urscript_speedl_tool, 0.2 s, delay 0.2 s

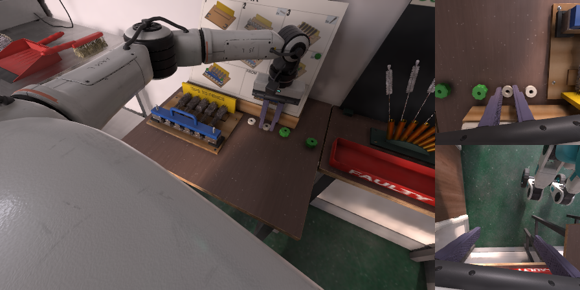R 432 229 -83, 0 100 0, -79 0 62, 128. L 167 440 433, 0 100 0, -93 0 36, 25. Base. Head 38 52. Camera 453, 0 78 62, 100 0 0

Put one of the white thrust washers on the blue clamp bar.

speedl(in_tool([0.000, 0.000, 0.000, 0.00, 0.00, 0.00]), a=5) # right
rq_move(0) # right
speedl(in_tool([0.000, -0.001, -0.135, 0.00, 0.00, -0.04]), a=5) # left
rq_move(255) # left
set_base([0.000, 0.000, 0.00])
set_head([0.00, 0.00])
